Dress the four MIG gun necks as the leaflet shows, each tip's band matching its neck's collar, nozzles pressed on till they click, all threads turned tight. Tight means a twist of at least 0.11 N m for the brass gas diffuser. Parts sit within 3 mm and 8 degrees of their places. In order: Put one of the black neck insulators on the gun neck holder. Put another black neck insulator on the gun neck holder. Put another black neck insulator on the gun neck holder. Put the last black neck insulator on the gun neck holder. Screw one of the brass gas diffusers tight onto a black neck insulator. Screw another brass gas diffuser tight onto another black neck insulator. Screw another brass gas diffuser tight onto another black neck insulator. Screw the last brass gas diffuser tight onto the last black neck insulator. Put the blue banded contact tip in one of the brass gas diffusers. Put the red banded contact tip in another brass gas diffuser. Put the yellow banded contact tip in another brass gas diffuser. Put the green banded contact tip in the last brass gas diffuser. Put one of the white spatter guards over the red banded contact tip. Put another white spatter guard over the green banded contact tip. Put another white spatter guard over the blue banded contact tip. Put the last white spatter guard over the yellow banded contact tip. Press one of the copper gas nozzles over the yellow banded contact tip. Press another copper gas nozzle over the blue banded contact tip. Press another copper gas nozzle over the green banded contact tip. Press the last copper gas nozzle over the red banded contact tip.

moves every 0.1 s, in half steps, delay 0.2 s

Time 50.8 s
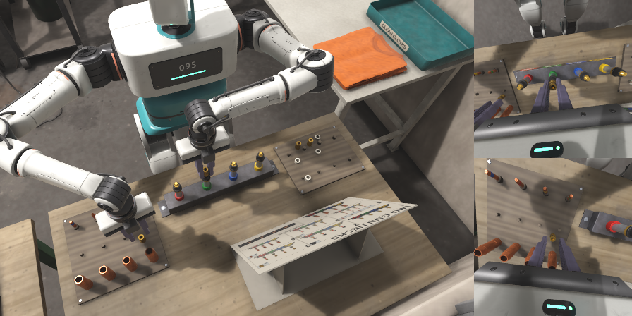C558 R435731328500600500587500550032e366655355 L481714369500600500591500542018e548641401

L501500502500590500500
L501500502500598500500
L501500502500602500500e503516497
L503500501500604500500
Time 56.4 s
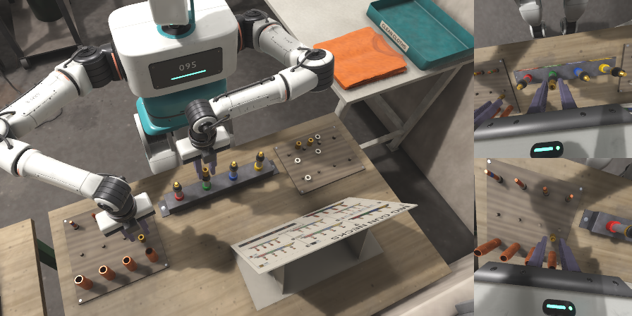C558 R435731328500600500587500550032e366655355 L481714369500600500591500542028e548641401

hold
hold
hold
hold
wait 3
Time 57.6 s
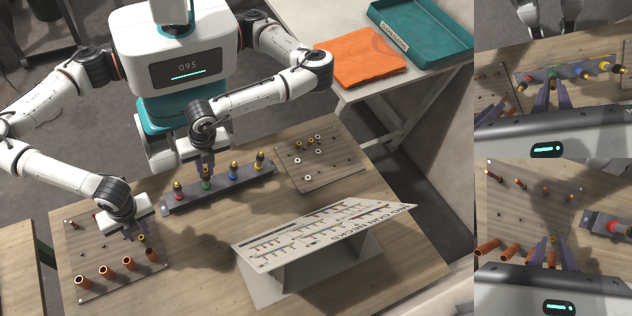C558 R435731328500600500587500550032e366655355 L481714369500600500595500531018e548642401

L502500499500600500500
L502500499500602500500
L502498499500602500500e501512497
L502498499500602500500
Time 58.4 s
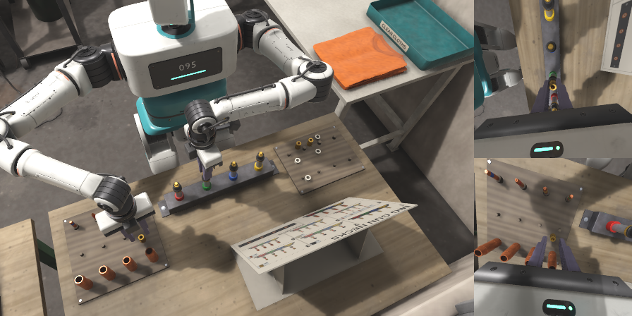C558 R435731328500600500587500550032e366655355 L481714369500600500540500408018e549649399

L502498499500602500500
L502498499500602500500e502508499
L502498499500602500500
L502498499500602500500
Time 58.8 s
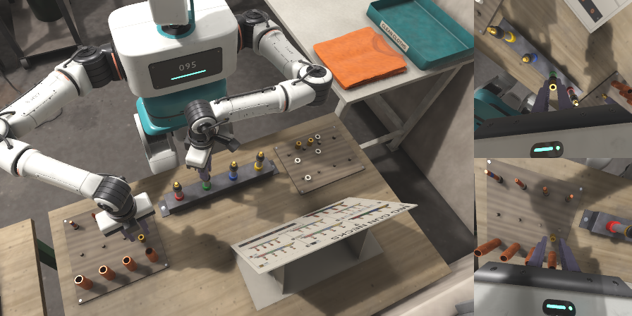C558 R435731328500600500587500550032e366655355 L481714369500600500465500406018e549652399

L502498499500602500500
L502498499500602500500e503504501
L502498499500602500500
L502498499500602500500
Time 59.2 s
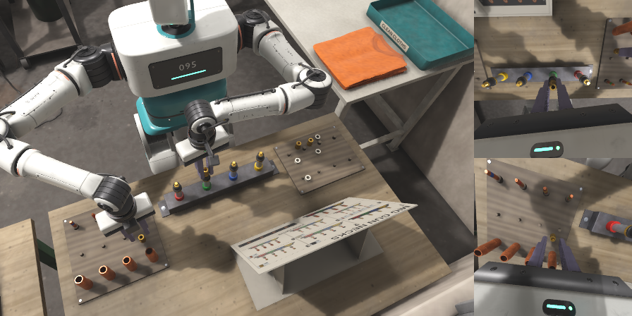C558 R435731328500600500587500550032e366655355 L481714369500600500410500457018e549655398

L502498499501602502500
L502498499500602500500e503502501
L502498499500594500500
L502498499500580500500
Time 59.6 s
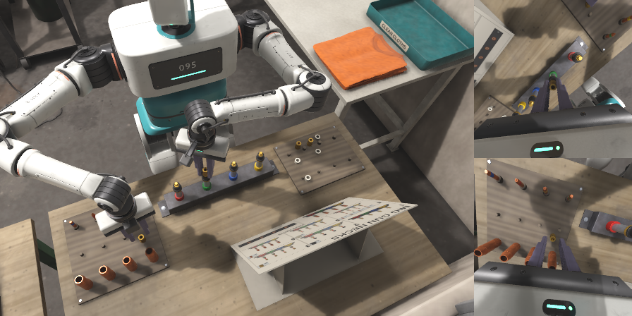C558 R435731328500600500587500550032e366655355 L481714369500600500405500532018e549657398

L502498499500548500500
hold
hold
hold
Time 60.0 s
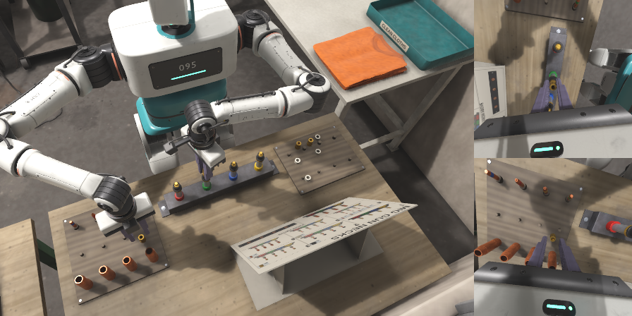C558 R435731328500600500587500550032e366655355 L481714369500600500437500578018e549657398

L502498499500500500510
L502498499500500500509
hold
hold
hold
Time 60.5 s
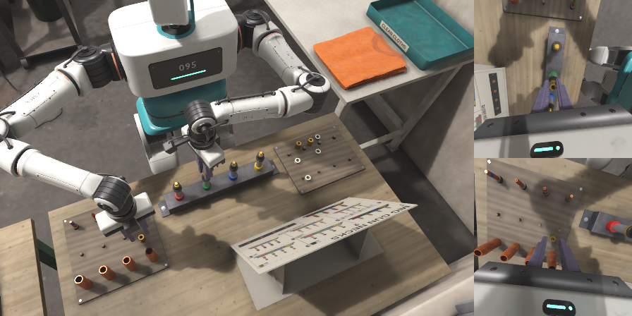C558 R435731328500600500587500550032e366655355 L481714369500600500438500579018e549657398

hold
L498500501500480500500
L498500501500444500500
L500500500500416500500
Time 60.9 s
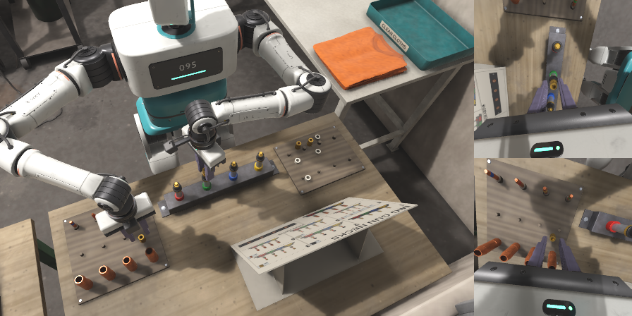C558 R435731328500600500587500550032e366655355 L481714369500600500438500579027e549657398

L500500500500400500500e503488503
L500500500500392500500
L500500500500390500500
L500500500500390500500
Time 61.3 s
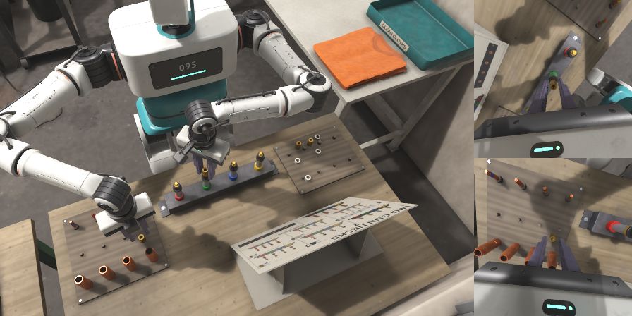C558 R435731328500600500587500550032e366655355 L481714369500600500406500533027e549656398

L500500500500390500500e502482504
L500500500500390500500
L500498500500390500500
L498500501500390500500
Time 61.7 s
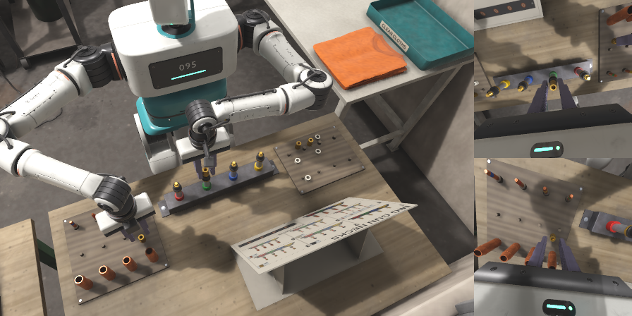C558 R435731328500600500587500550032e366655355 L481714369500600500412500453027e549654399

L500500500502390499500
L500500500502390499500e499484503
L500500500500390500500
L500500500500390500500
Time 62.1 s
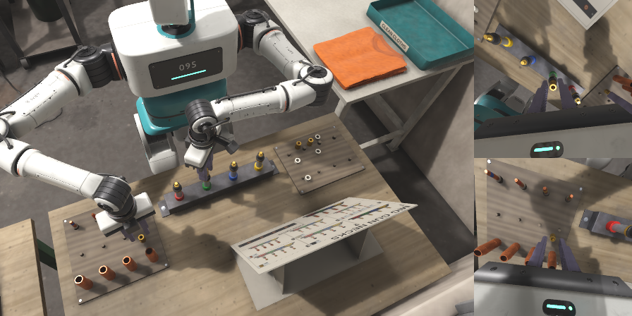C558 R435731328500600500587500550032e366655355 L481714369500600500475500403027e549652399

L500500500500390500500e499484503
L500500500500390500500
L500500500500390500500
L500500500500390500500e497482503
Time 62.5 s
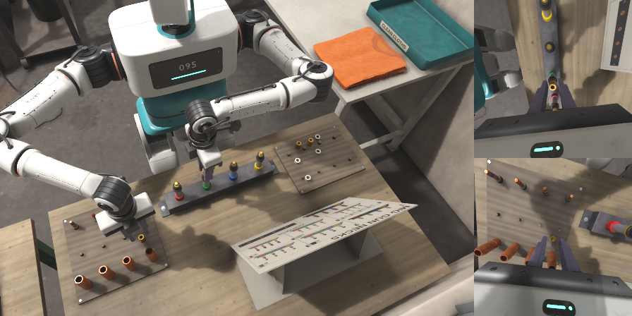C558 R435731328500600500587500550032e366655355 L481714369500600500555500416027e549648400

L500500500502390499500
L500498500501390502500
L500500500500390500500e499478507
L501500502500396500500
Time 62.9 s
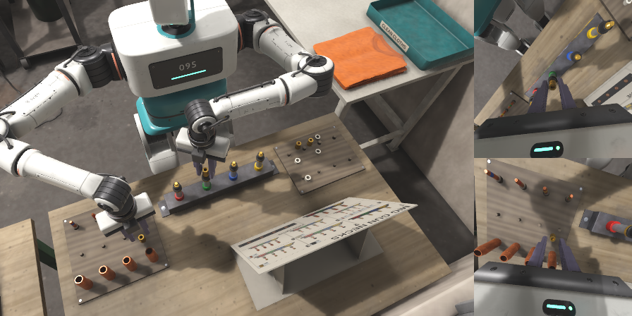C558 R435731328500600500587500550032e366655355 L481714369500600500599500484027e549645400

L500498500500404500500
L500500500501430502500
L500500500500468500500
L500500500500492500500
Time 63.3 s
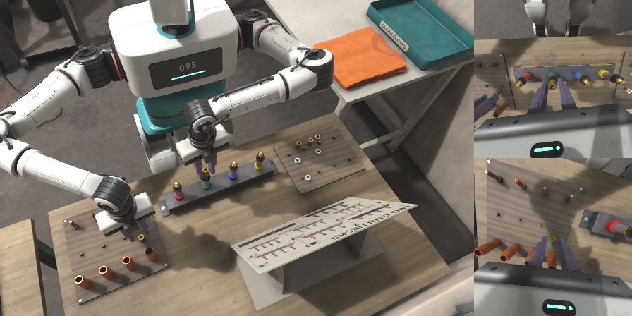C558 R435731328500600500587500550032e366655355 L481714369500600500581500558027e548641402

hold
L500500500500500500473
hold
hold
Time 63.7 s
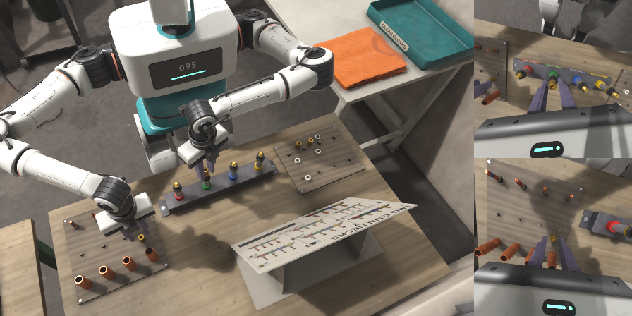C558 R435731328500600500587500550032e366655355 L481714369500600500572500570027e548640402

hold
hold
hold
L500500500500520500500
L500500500500552500500e504508498
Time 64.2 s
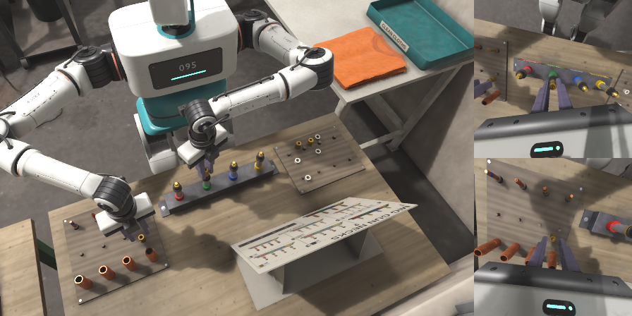C558 R435731328500600500587500550032e366655355 L481714369500600500572500570018e548640402

L500500500500578500500
L500500500500592500500
L500500500500600500500e503514497
L501500502500602500500
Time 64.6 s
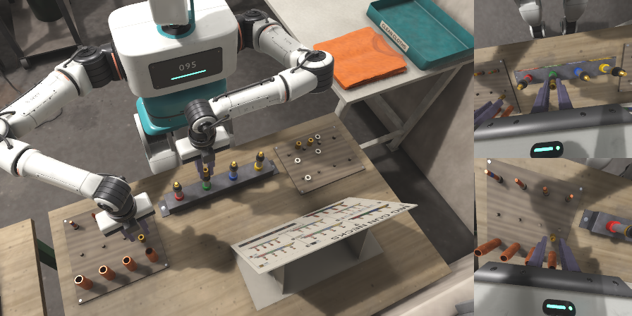C558 R435731328500600500587500550032e366655355 L481714369500600500594500533018e548642401

L503500501500602500500
L503500501500602500500
L503500501500602500500e501514497
L503500501500602500500
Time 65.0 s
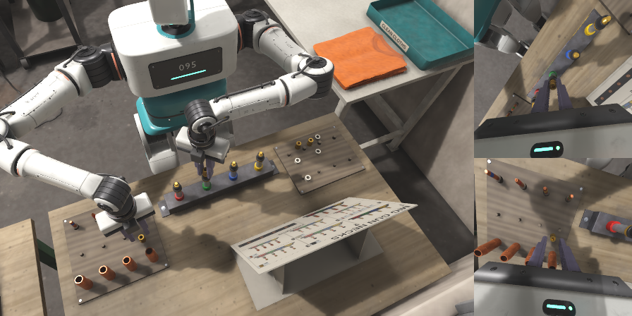C558 R435731328500600500587500550032e366655355 L481714369500600500591500458018e549646400

L503500501500602500500e502510499
L503500501500602500500
L503500501500602500500
L503500501500602500500
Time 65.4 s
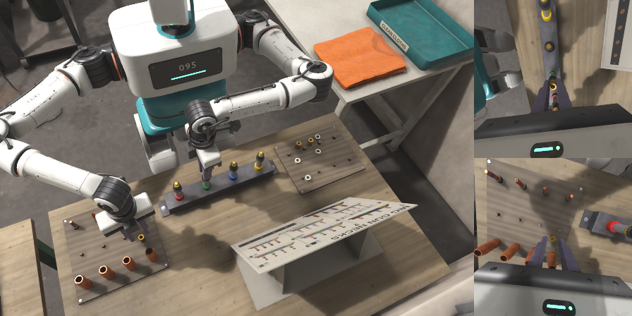C558 R435731328500600500587500550032e366655355 L481714369500600500536500407018e549649400

L503500501500602500500e499506498
L502500499500602500500
L502500499500602500500
L502500499500602500500
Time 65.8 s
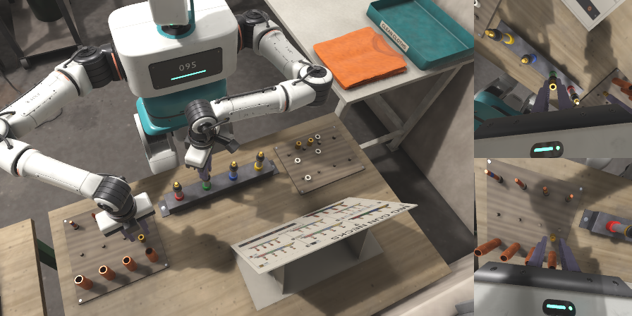C558 R435731328500600500587500550032e366655355 L481714369500600500461500408018e549652399

L502500499498602501500e503504501
L502500499498602501500
L502500499500602500500
L502500499500602500500
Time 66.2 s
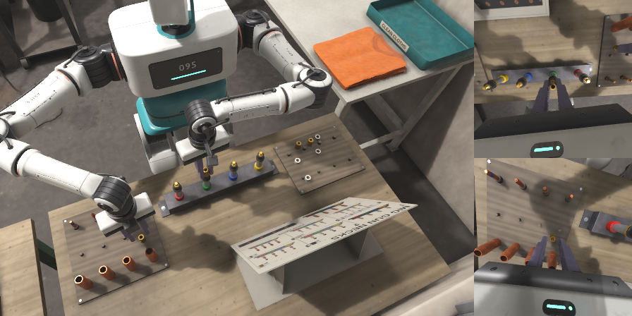C558 R435731328500600500587500550032e366655355 L481714369500600500408500461018e549654399

L502500499498598501500
L502500499500590500500e503502501
L502498499500566500500
L502498499500532500500
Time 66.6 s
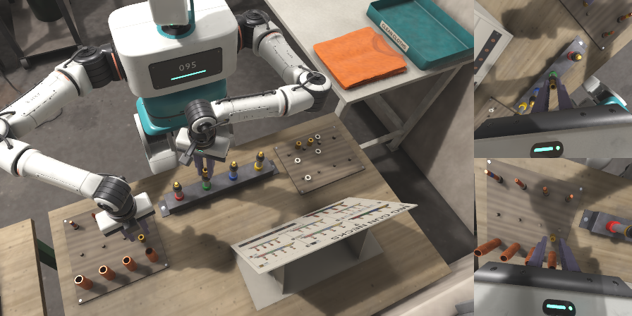C558 R435731328500600500587500550032e366655355 L481714369500600500406500533018e549657398

hold
hold
L502500499500534500500
L502500499500564500500
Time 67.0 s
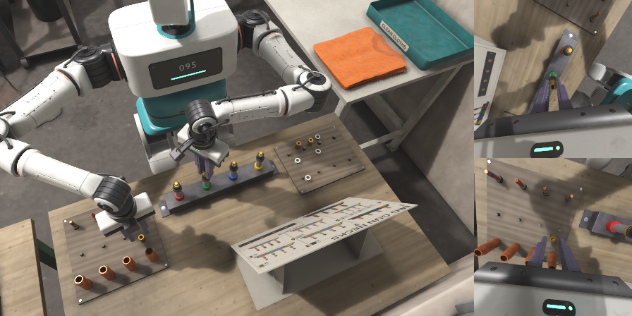C558 R435731328500600500587500550032e366655355 L481714369500600500415500553017e549657398

L502500499500548500500
hold
hold
hold
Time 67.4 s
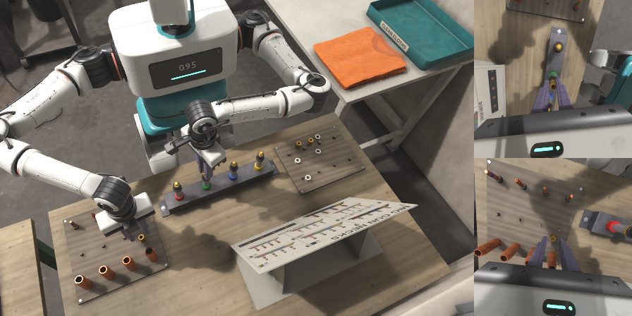C558 R435731328500600500587500550032e366655355 L481714369500600500435500576017e549658398

R500510500
R502522499
R501532497
R499538498
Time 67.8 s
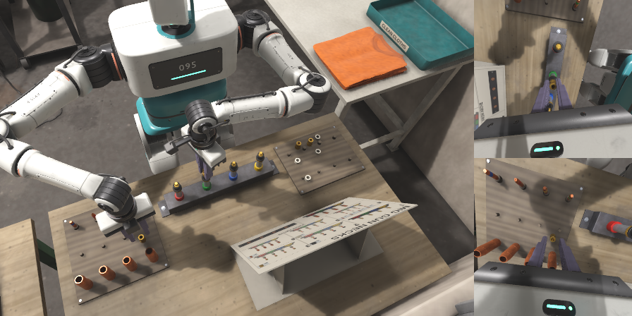C558 R435733328500600500587500550032e366655355 L481714369500600500435500576017e549658398

R500538500
R500530500
R500520500
R500512500
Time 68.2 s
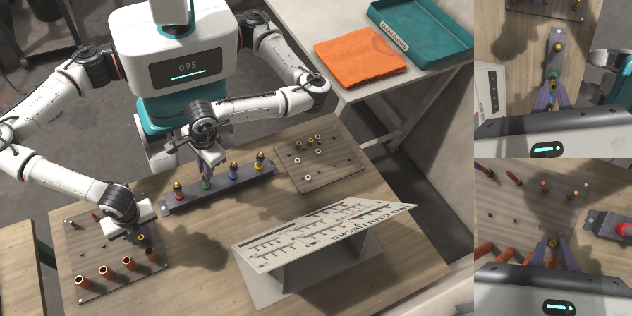C558 R435740328500600501587500550032e366658354 L481714369500600500435500576017e549658398

R500506500
hold
R500500500499500498468 L502500499500504500513
hold
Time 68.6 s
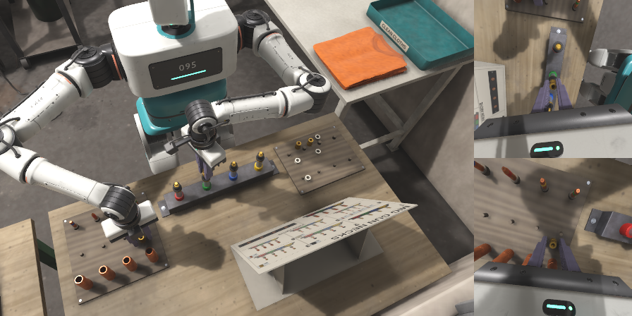C558 R435743328500600500587500550032e367660354 L481714369500600500435500576017e549658398

hold
hold
hold
hold
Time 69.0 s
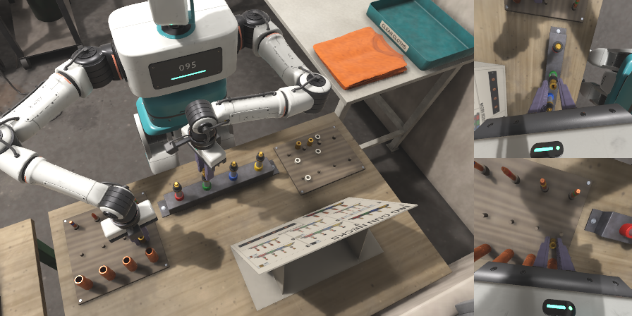C558 R435743328501600500587499550018e366660354 L481714369500600500436500577030e549658398

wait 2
L498488501
R500498500 L498476501
R500486500 L503462501500498500500
R500470500 L508454503500490500503
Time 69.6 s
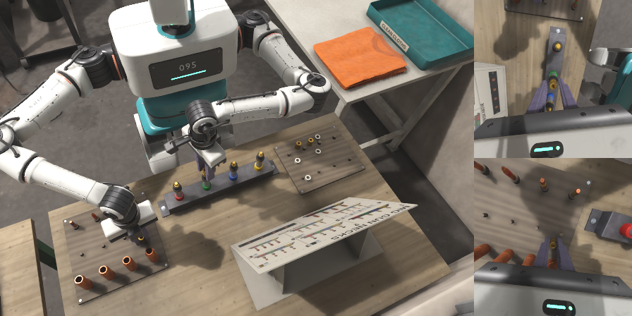C558 R435743328500600500587500550018e366660354 L481713369500600500437499577030e549657398

R502450504 L526458514500456500500e524468518
R506432508501498502500 L545472526500418500500
R518418520501482502500e511460499 L557490533500400500500
R530414537500466500500 L562504533500396500503
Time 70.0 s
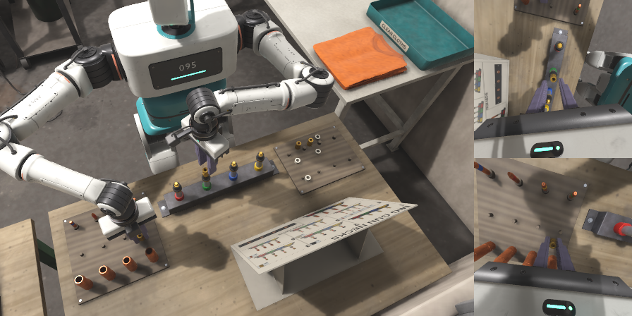C558 R435736328501600500587499550018e365658355 L483705370500600500426500567030e551652400

R541422556500458500500 L562510535502394499500
R551436567501458502500 L562510535502394499500
R555444572501458502500 L562510533502394499500e553492553
R557448571500458500500 L562510533502396499500e550490556
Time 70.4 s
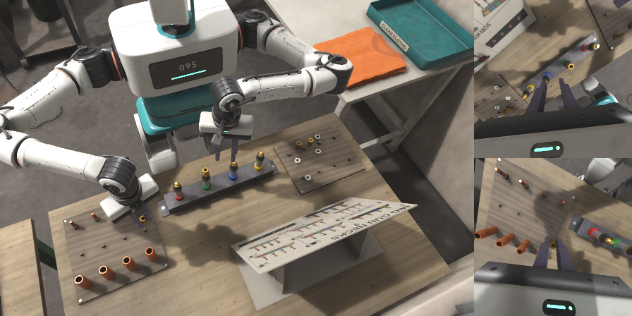C558 R441719335501600500574500567018e368650354 L496704377499600500400499496033e564650409

R553452568502458499500 L562508535502396499500e547492560
R549458563502458499500 L562510533502394499500e544494561
R539470552502460499500 L562510533502394499500
R532482540500460500500 L561510536502396499500
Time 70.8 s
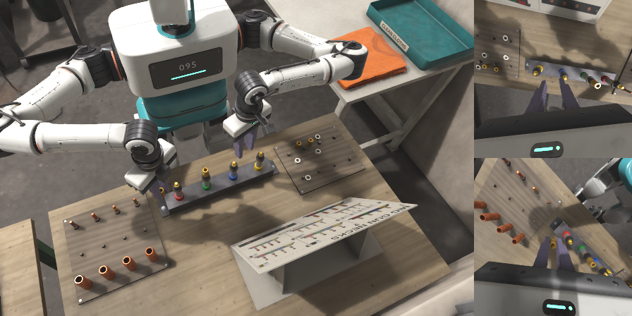C558 R453707351500600500549500587018e378643352 L510706385499600500433499426033e575649421

R518498525500470500500 L562510535502396499500
R507508510502482499500 L562510533502396499500
R503510501502490499500 L562510533501394497500e526500572
R502506499500494500500 L562510533501394497500
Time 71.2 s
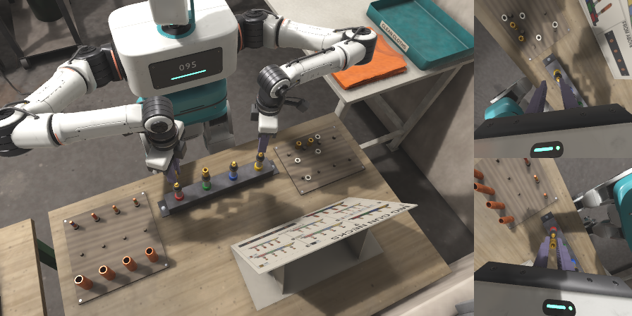C558 R460703360500600499523501597018e386640350 L524709392499600500506500400033e584650436

R500502500 L562508535500396500500
L562510535500396500500
L562510533502396499500
L562510533502396499500
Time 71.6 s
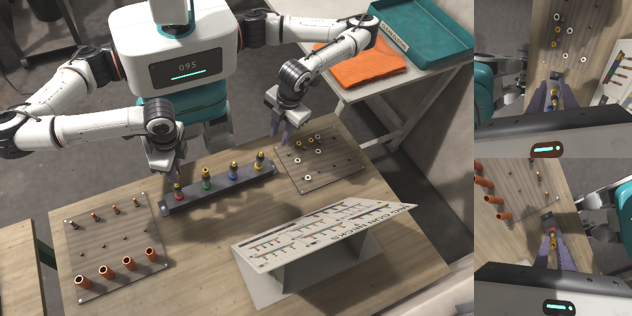C558 R460704360500600500518500598018e386642350 L537711399500600500575500434033e590652453

L562510535502396499500
L562510535502394499500
R500500500 L562510533500394500500
L560514534500396500500
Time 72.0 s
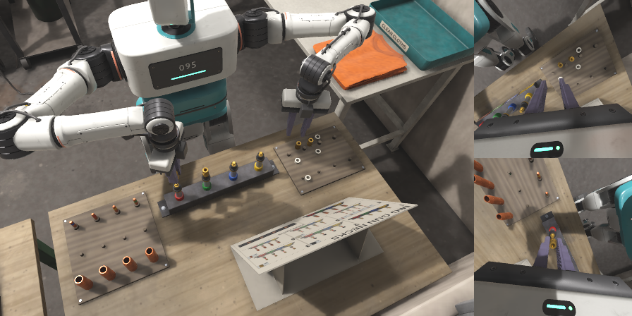C558 R460704360500600500518500598018e386642350 L551713407500600500600500507033e592656469

L556524531502396499500
L547536527502396499500
L529548515501396497500
L512554508499396498500
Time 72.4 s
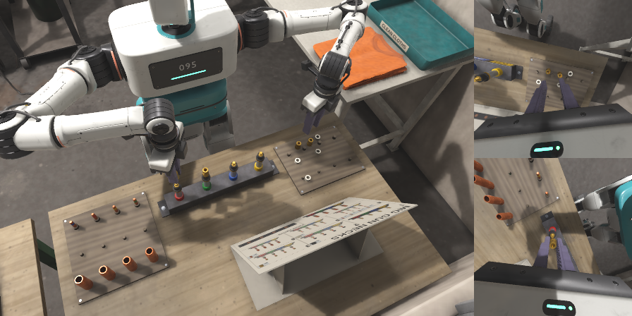C558 R460704360500600500518500598018e386642350 L564717414499600500564500577033e590661483

L503548501500396500500
L500536500500400500500
L500524500500422500500
L500514500500450500500
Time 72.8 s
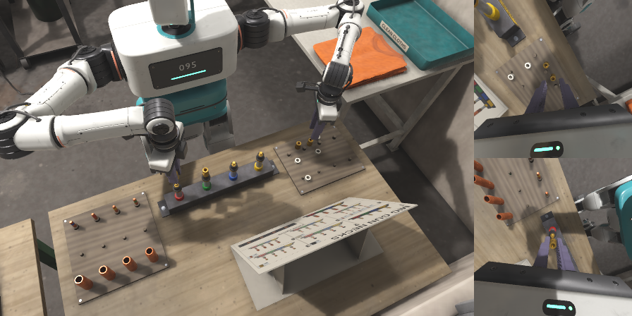C558 R460704360500600500518500598018e386642350 L568727416500600500491500600033e589663488

L502506499500472500500
L500504500500486500500
hold
hold
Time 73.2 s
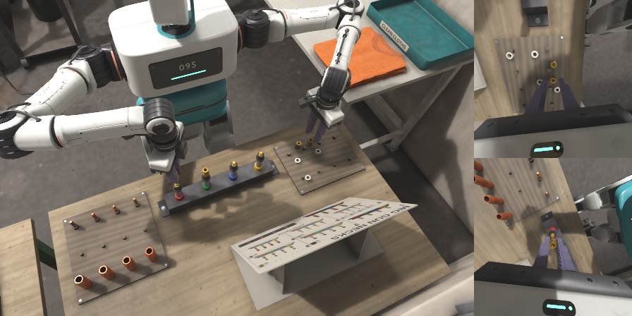C558 R460704360500600500518500598018e386642350 L568731416500600500450500587033e589664488

hold
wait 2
R497512499
R497524497
R497532497
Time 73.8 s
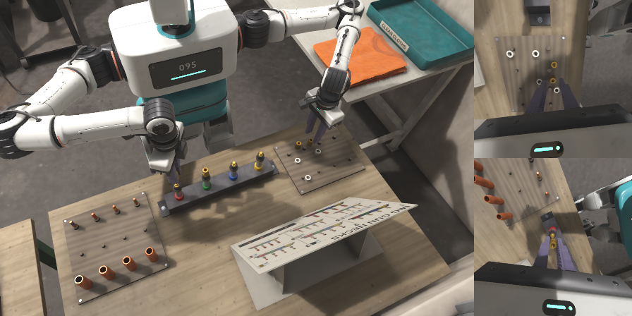C558 R460704360500600500518500598018e386642350 L568731416500600500448500586033e589664488

R497530499
R498526501
R501520502
R502514499
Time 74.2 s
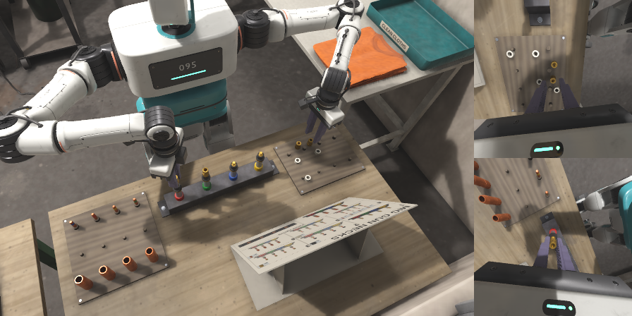C558 R460710359500600500518500598018e385645349 L568731416500600500448500586033e589664488

R502510499
R503506501
hold
hold
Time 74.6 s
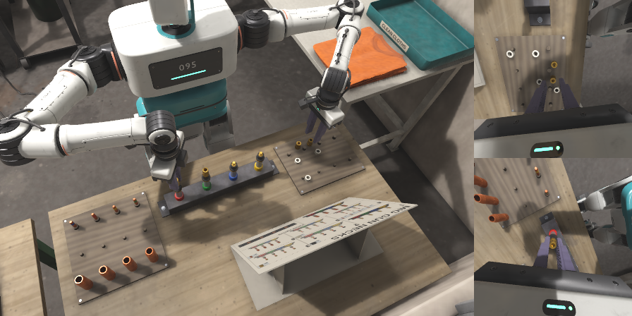C558 R460713359500600500518500598018e386646349 L568731416500600500448500586033e589664488

R502504499500536500500
R502504499500574500500e499490503
R500504500500596500500
R500504500499606498500e498484505
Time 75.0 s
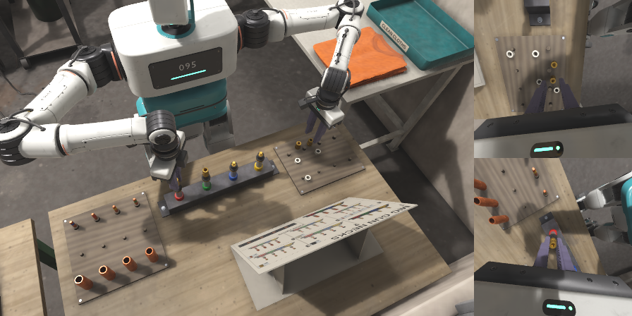C558 R460713359500600500528500596017e386646349 L568731416500600500448500586033e589664488

R500504500502610499500
R500504500502612499500
R500504500500612500500e503480505
R500504500500612500500
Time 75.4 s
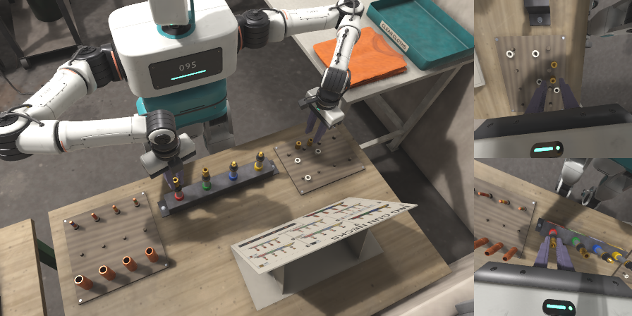C558 R460713359500600500587500550017e385643350 L568731416500600500448500586033e589664488

R501504502500612500500
R500504500500612500500
R500504500500612500500e501482506
R500504500500612500500
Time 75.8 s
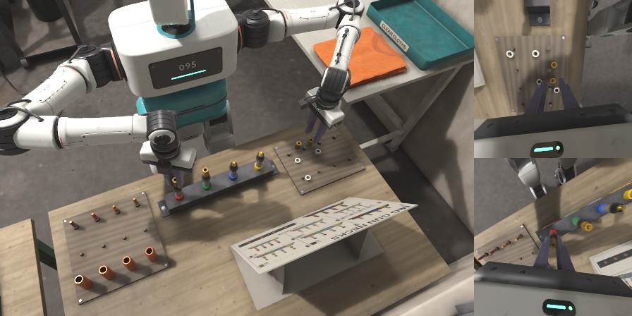C558 R460713359500600500595500470017e386639351 L568731416500600500448500586033e589664488

R500504500500612500500
R500504500499612498500e500478509
R500504500499612498500
R500504500500610500500
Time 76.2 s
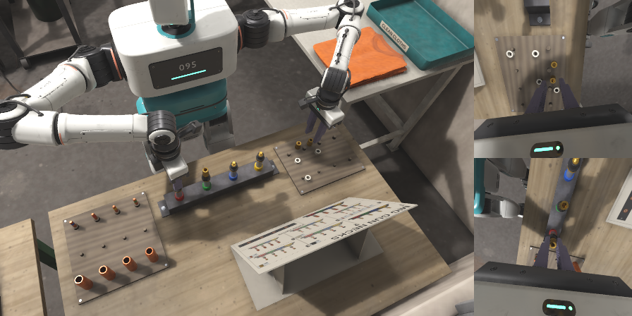C558 R460714359500600500542500409017e386636352 L568731416500600500449500586033e589664488

R500504500500610500500e504478509
R500504500500612500500
R500504500500612500500
R500504500500612500500e506474513
